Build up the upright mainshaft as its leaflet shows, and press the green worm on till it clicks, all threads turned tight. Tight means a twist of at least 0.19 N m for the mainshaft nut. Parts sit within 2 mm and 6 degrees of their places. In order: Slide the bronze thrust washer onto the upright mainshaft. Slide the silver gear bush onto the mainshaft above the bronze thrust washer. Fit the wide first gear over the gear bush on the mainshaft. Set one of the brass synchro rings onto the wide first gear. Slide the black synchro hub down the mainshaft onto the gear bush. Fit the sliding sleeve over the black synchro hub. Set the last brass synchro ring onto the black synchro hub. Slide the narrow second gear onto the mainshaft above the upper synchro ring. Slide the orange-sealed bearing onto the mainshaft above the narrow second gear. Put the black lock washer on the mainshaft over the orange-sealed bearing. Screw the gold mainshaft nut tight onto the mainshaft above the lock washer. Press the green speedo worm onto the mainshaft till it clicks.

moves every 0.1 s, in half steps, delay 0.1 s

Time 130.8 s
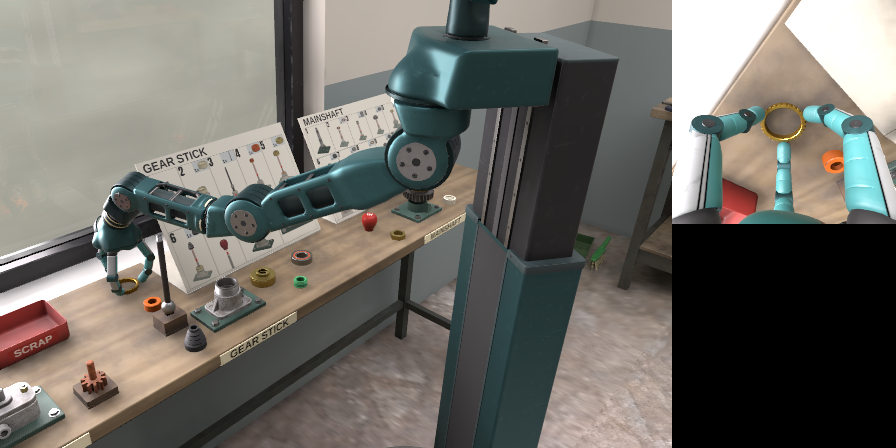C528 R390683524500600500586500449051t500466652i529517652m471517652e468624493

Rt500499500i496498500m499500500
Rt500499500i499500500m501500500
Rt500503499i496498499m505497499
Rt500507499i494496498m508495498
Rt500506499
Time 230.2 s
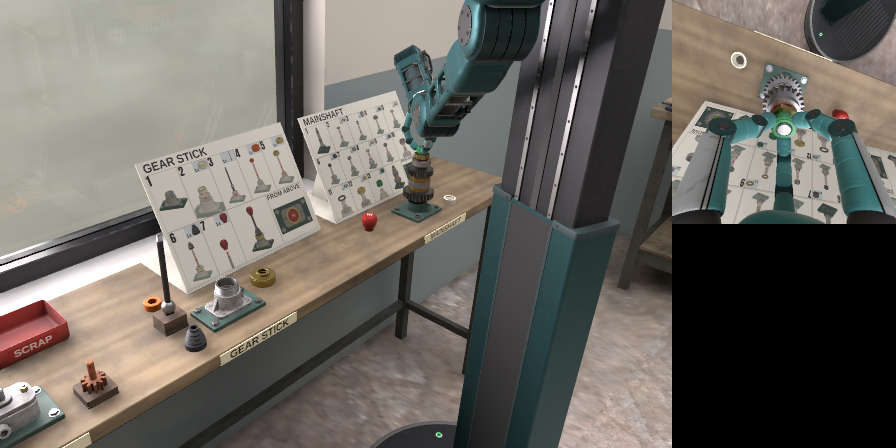C528 R565638626500600498418499443023t500480651i517510652m483510651e559594553

R500496500504500499500t500507497i490494496m509495496
Rt500499500i500500501m499500500
R500498500t500499500i501500500
Rt500499499i501501499m499501499
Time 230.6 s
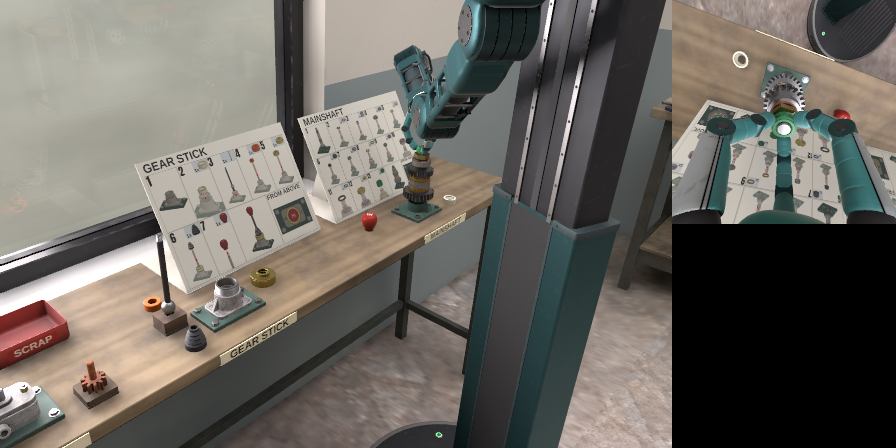C528 R565638626500600500418500443028t500478652i519511653m481511652e559595552

R500496500t500498500i501501499m499501500
R499476498t500494500i505503499m495503500
R500456493t500489501i510506500m491505501
R500448473
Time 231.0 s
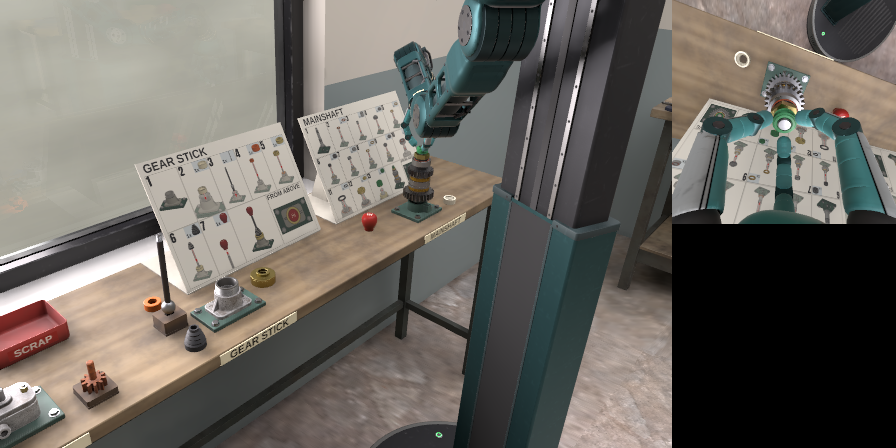C528 R565633626500600500418500443039t500472652i524514652m476514652e559594553

R502452449i506503501
R503464429i502501500m497502500
R502472424t500499500
R501480433
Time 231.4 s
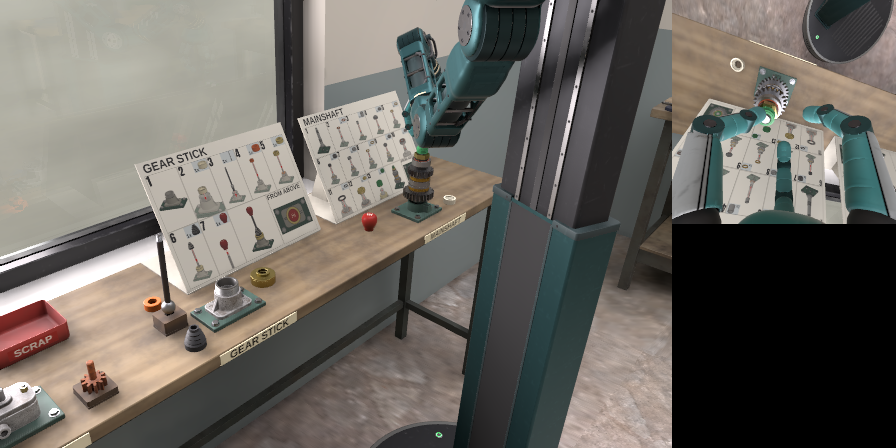C528 R566625613500600501418501443051t500466652i530517652m471517652e559601546

R501486447
R500494470
hold
hold
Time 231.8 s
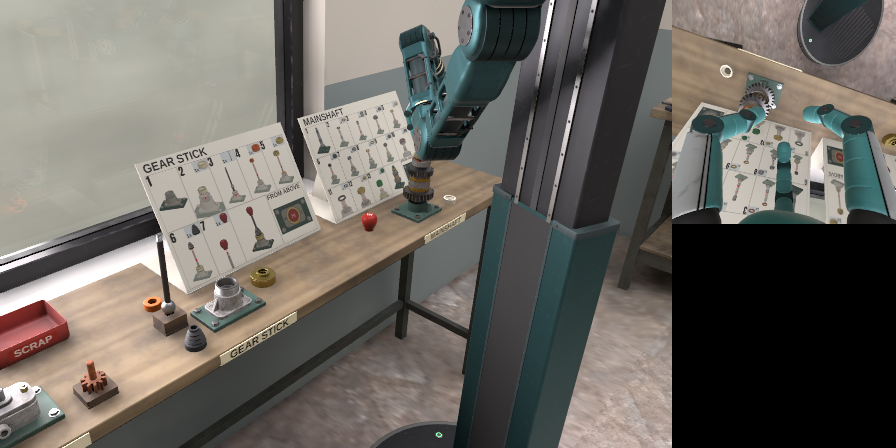C528 R566623606500600501418501443052t500466652i530517652m470517652e559604543

R500500500
hold
hold
hold
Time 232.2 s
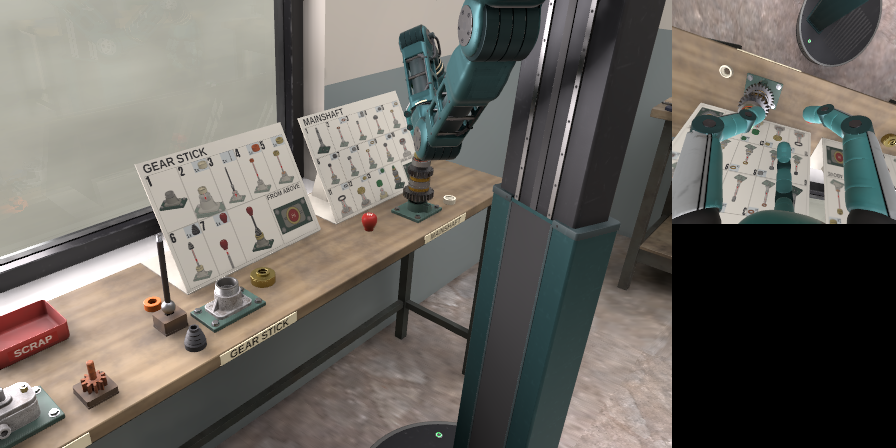C528 R566623606500600500418500443052t500466652i530517652m470517652e559604543

hold
hold
hold
hold
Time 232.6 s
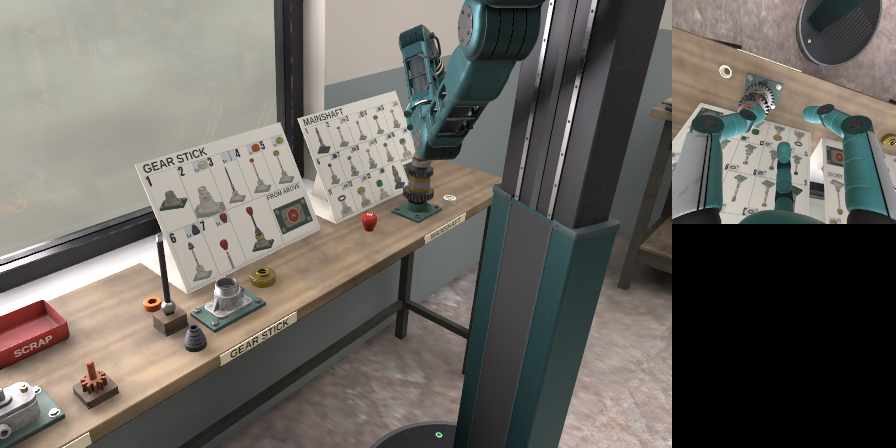C528 R566623606500600500418500443052t500466652i530517652m470517652e559604543

done
